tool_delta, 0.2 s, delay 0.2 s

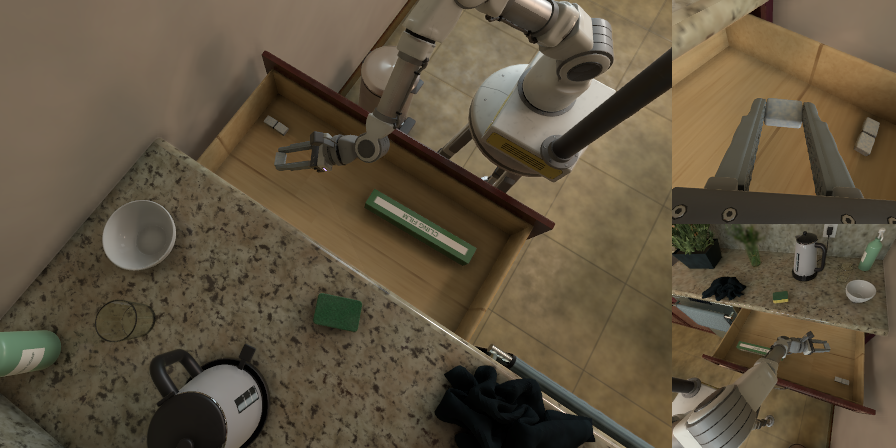R -133 879 386, -87 49 9, 10 0 99, 35. Camera 1758, 0 97 24, 100 0 0

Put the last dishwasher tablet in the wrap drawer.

R442584536468504517494
